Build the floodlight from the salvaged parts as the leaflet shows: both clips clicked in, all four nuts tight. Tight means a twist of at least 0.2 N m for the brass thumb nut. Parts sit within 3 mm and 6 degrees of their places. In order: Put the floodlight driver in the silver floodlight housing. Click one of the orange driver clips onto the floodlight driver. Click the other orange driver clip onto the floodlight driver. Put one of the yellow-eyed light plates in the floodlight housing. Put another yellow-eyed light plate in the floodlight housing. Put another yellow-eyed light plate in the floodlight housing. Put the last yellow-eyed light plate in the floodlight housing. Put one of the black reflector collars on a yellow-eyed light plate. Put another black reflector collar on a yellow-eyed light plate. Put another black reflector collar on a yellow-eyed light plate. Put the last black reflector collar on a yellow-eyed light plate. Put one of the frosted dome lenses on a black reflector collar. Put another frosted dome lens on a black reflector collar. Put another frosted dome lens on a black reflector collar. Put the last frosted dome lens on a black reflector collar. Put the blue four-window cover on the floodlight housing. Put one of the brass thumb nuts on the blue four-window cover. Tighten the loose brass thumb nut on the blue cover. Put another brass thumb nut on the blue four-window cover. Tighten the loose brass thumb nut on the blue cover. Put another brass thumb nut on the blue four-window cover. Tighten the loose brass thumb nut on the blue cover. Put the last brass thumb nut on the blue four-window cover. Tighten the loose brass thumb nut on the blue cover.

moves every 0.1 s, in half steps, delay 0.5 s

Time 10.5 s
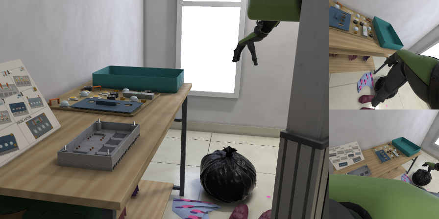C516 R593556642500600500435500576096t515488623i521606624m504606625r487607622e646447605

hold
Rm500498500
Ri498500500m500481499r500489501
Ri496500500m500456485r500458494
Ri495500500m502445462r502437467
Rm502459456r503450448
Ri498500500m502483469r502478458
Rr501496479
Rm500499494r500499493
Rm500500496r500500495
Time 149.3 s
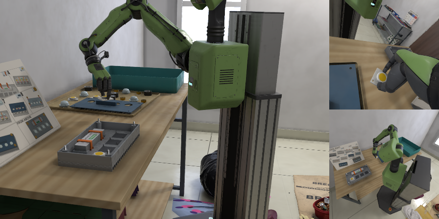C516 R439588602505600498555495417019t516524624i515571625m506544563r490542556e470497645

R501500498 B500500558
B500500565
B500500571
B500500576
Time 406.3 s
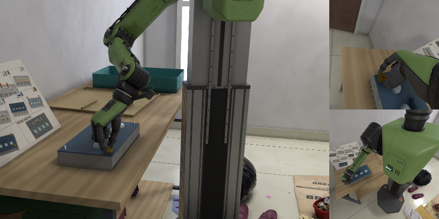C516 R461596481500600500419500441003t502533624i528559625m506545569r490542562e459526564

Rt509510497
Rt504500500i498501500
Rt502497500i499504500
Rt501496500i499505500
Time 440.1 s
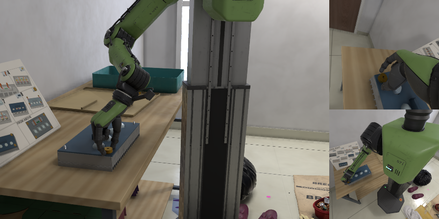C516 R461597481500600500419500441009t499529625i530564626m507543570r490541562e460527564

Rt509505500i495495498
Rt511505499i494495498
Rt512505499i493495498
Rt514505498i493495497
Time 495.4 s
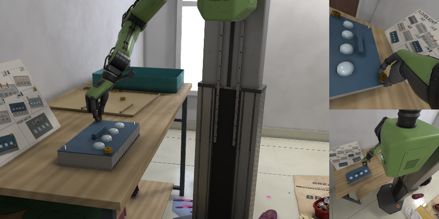C516 R441596553499600500425499433001t500536625i528560626m507545569r490542562e468512634

Rt511509497i495492497
Ri496491498
Rt504500500i497501500
Rt501497500i498503500
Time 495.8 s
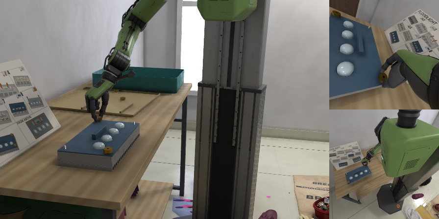C516 R441596553499600500425499433008t505532625i522564626m507545569r490542562e469512634

Rt501496500i500504500
Rt497497500i504503500
Rt491500500i510500500
Rt485505500i513495500
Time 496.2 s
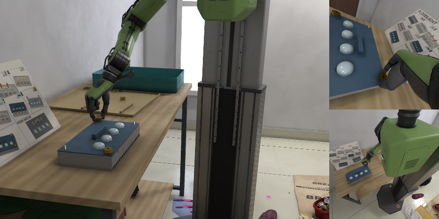C516 R441596553499600500425499433011t513529625i515567626m507545569r490542562e469512634

Rt486508500i512492500
Rt493509499i506492499
Rt502510500i499492499
Rt508511500i495490498
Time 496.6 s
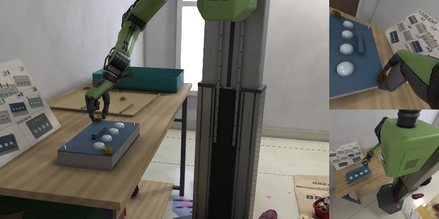C516 R441596553499600500425499433017t510526625i519570626m507545569r490542562e469512634

Rt509509500i495491498
Rt509505500i496493498
Rt509505500i495494498
Rt510505499i495494498
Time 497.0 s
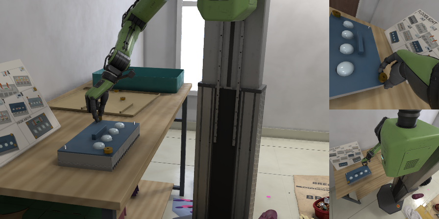C516 R441596553499600500425499433002t498535624i530561625m507545569r490542562e469512634

Rt511505498i494494497
Rt512506498i494494497
Rt512507498i494494497
Rt511508498i494492498
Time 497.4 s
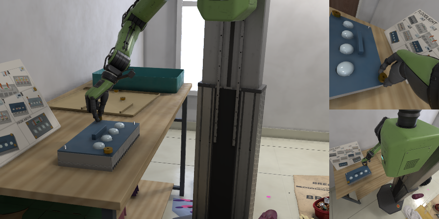C516 R441596553499600500425499433002t501536625i527561626m507545569r490542562e468512634

Rt510509498i495491498
Rt508510497
Rt503498499i498502499
Rt501495499i500505499
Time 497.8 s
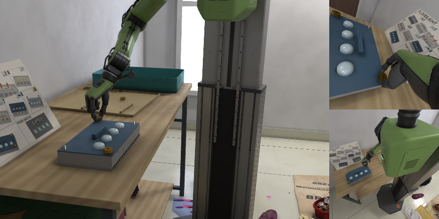C516 R440596553499600500425499433009t507531625i521565626m507545569r490542562e469512634

Rt499496500i502504500
Rt493499500i507502500
Rt487504500i512497500
Rt485508500i513493500
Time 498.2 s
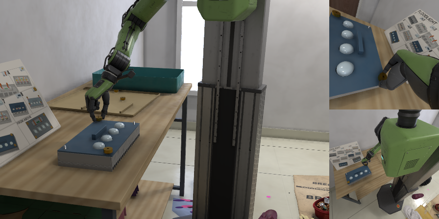C516 R440596553499600500425499433011t513529625i515567626m507545569r490542562e469512634

Rt490508500i509492500
Rt498509500i502492500
Rt506510499i496490498
Rt509511499i494490497
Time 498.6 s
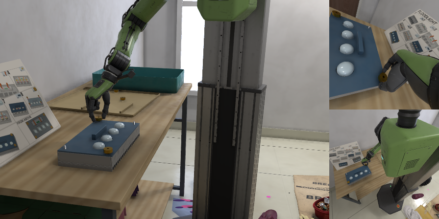C516 R441596553499600500425499433016t507527625i522570626m507545569r490542562e469512634

Rt509506500i495493498
Rt509505500i496494498
Rt509505500i495494498
Rt510505499i495494498
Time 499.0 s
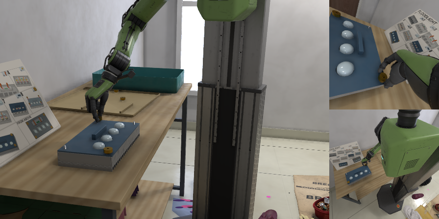C516 R441596553499600500425499433001t499536625i529560626m507545569r490542562e469512634

Rt511506498i494494497
Rt512506498i494494497
Rt512508497i494493497
Rt511509498i495492498
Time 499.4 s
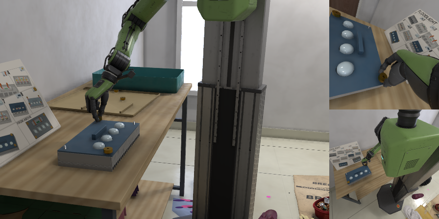C516 R441596553499600500425499433003t501535625i527561626m507545569r490542562e469512634

hold
Rt503499500i497501500
Rt501496500i498504500
Rt500495500i499504500
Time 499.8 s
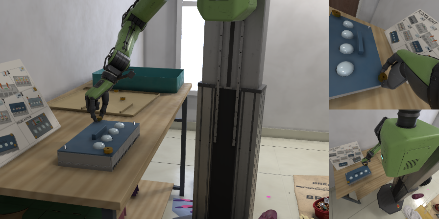C516 R440596553499600500425499433009t508531625i520566626m507545569r490542562e469512634

Rt496498500i504502500
Rt490501500i511499500
Rt486506499i514494499
Rt487508499i512493500
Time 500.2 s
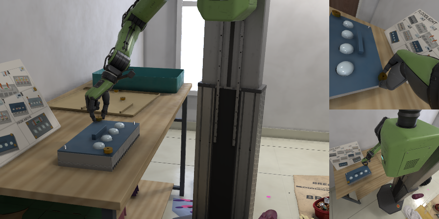C516 R441596553499600500425499433013t513528625i515568626m507545569r490542562e469512634

Rt495509499i505492499
Rt503510500i498491499
Rt508511500i494490498
Rt510506500
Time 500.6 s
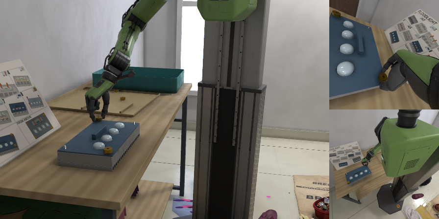C516 R441596553499600500425499433014t503527625i525568626m507545569r490542562e469512634

hold
Ri496494498
Rt510505499i495494497
Rt511505498i494495497
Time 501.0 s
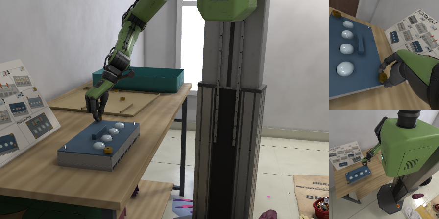C516 R441596553499600500425499433001t499536625i529560626m507545569r490542562e469512634

Rt511506498i493494497
Rt511507498i493493498
Rt511508498i494492498
Rt510510498
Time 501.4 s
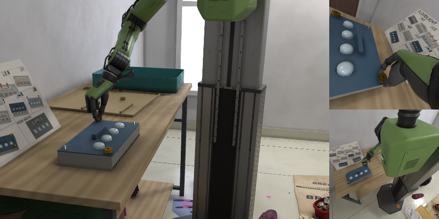C516 R441596553499600500425499433003t502535625i526561626m507545569r490542562e468512634

Rt505500500i497500500
Rt503497500i499503500
Rt501496499i499504499
Rt498497499i502503499
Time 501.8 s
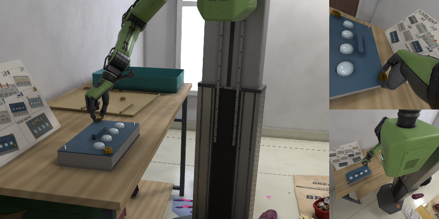C516 R440596553499600500425499433010t509530625i518566626m507545569r490542562e469512634

Rt492500500i508501500
Rt486504500i513496500
Rt486508500i514493500
Rt492509500i508492500
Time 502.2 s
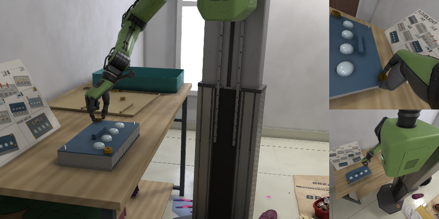C516 R441596553499600500425499433015t513527625i515569626m507545569r490542562e469512634

Rt500509499i500492499
Rt507510499i495490498
Rt508510500i494490498
Rt509505501i496493499
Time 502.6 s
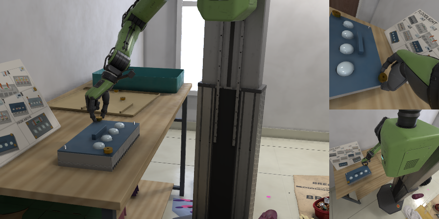C516 R441596553499600500425499433012t500529625i528567626m507545569r490542562e469512634

Rt509505500i496494498
Rt510505499i495495497
Rt510505498i494495497
Rt511506498i494494497
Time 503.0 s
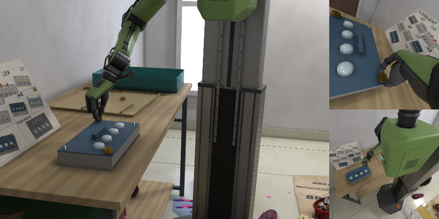C516 R441596553499600500425499433001t500537624i528560626m507545569r490542562e469512634

Rt512507498i494493498
Rt511508498i494492498
Rt511509498i495492498
Rt509510497
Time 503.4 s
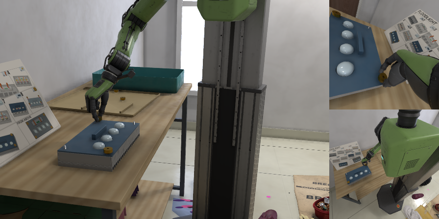C516 R441596553499600500425499433005t503534625i525563626m507545569r490542562e468512634

Rt504498500i498501500
Rt502496500i499504500
Rt500496500i501504500
R503500499t495498500i506502500
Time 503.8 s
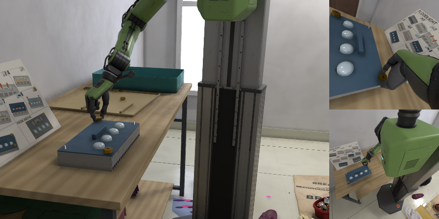C516 R440596553499600500425499433010t510530625i517566626m507545569r490542562e468512634

Rt488502500i511498500
Rt485507500i513494500
Rt489509499i510492499
Rt497509499i504492499
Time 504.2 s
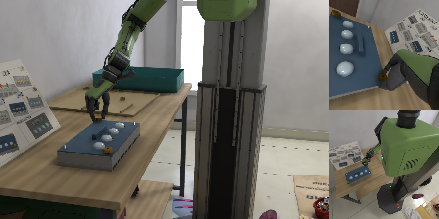C516 R441596553499600500425499433016t513526625i515569626m507545569r490542562e469512634

R500500500t505510499i498491498
Rt508510500i494490498
Rt509506500i495493498
Ri495494498
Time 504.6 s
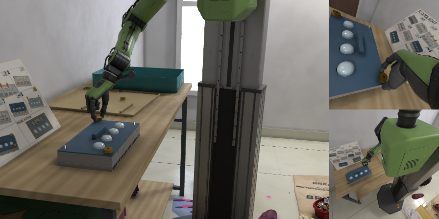C516 R441596553499600500425499433009t498531625i530565626m507545569r490542562e469512634

Rt509505499i495495498
Rt510505499i495495498
Rt511505499i494494498
Rt511506498i494494497
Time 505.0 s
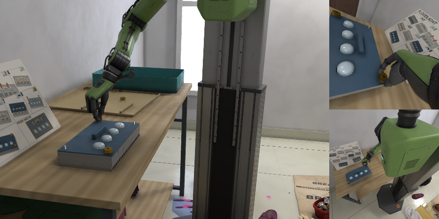C516 R441596553499600500425499433001t500536625i528560626m507545569r490542562e469512634

Rt511507497i494493497
Rt511509497i495492497
Ri496491498
Rt504500500i497501500
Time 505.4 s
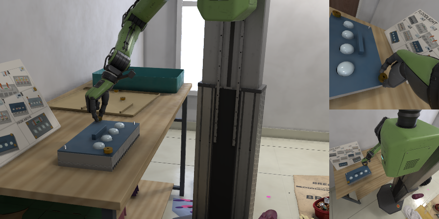C516 R441596553499600500425499433006t504533625i524563626m507545569r490542562e469512634

Rt502497500i499503500
R500500500t501496500i500504500
Rt497497500i504503500
Rt490500500i509500500
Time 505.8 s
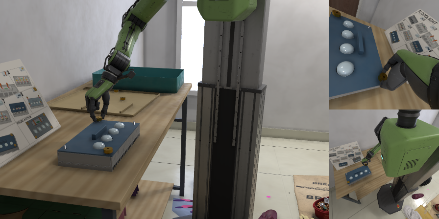C516 R441596553499600500425499433011t512530625i516566626m507545569r490542562e469512634

Rt485505500i513495500
Rt486508500i512492500
Rt493509499i506492499
Rt502510499i499491498
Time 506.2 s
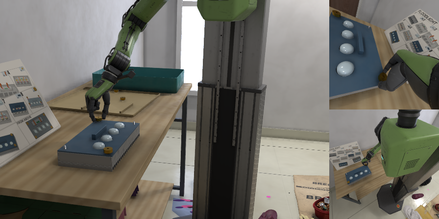C516 R441596553499600500425499433016t513526625i516570626m507545569r490542562e469512634

Rt508511500i495490498
Rt509509500i495491498
Rt509505500i496494498
Ri495494498
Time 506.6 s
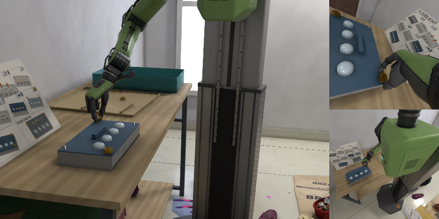C516 R441596553499600500425499433007t497532625i531563626m507545569r490542562e469512634

Rt510504499i495494498
Rt510505499i494494498
Rt511506498i494494497
Rt512507498i494494497
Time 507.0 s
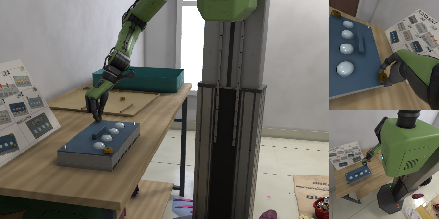C516 R441596553499600500425499433001t500537625i528560626m507545569r490542562e469512634

Rt511508497i494493497
Rt510509497
Ri497491498
Rt503498500i498502500
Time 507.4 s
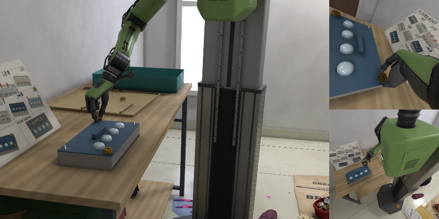C516 R441596553499600500425499433006t504533625i523564626m507545569r490542562e469512634

Rt501495500i499505500
Rt499496500i501504500
Rt494499500i507502500
Rt487503500i512497500
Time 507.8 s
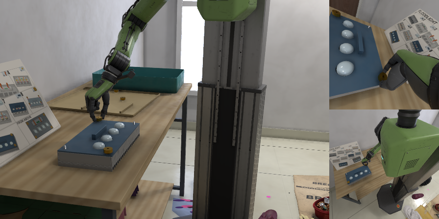C516 R440597553499600500425499433011t512530625i516566626m507545569r490542562e469512634

Rt485507500i514493500
Rt490509500i509492500
Rt499509499i502492499
Rt506511499i496490498
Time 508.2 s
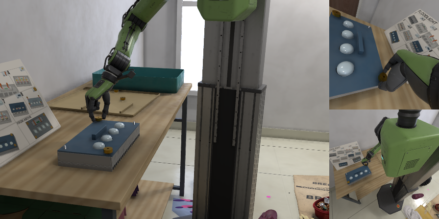C516 R441596553499600500425499433017t511526625i517570626m507545569r490542562e469512634

Rt509510500i494490498
Rt509505500i496493498
Ri496494498
Rt509505500i495494498
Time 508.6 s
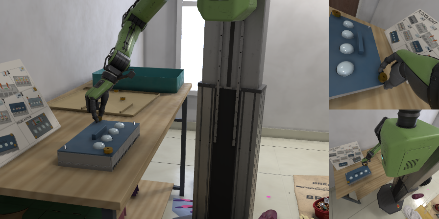C516 R441596553499600500425499433004t497534625i531562626m507545569r490542562e469512634

Rt510505499i494494498
Rt511505498i494494497
Rt512506498i494494497
Rt511507497i494493497
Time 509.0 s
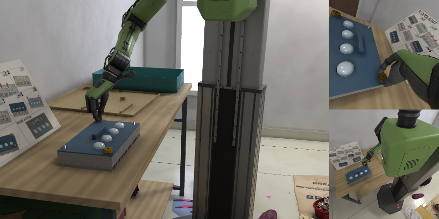C516 R441596553499600500425499433002t501536625i528560626m507545569r490542562e469512634

Rt510509498i495492498
Ri496491498
Rt503499500i497501500
Rt502496500i499504500
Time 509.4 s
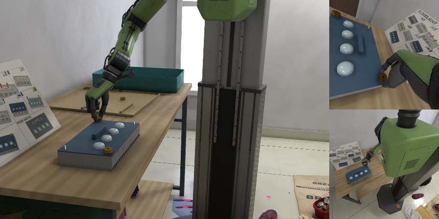C516 R440596553499600500425499433008t506532625i522564626m507545569r490542562e469512634

Rt501496500i501504500
Rt496498500i504503500
Rt489501500i510499500
Rt485506500i513494500
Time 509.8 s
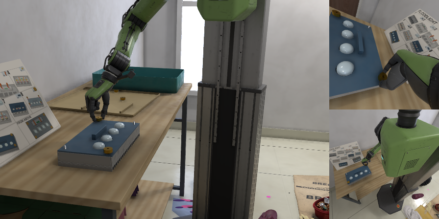C516 R441596553499600500425499433011t513530625i515567626m507545569r490542562e469512634

Rt487508499i512492500
Rt495509499i505492499
Rt504510499i499491498
Rt509510500i495490498
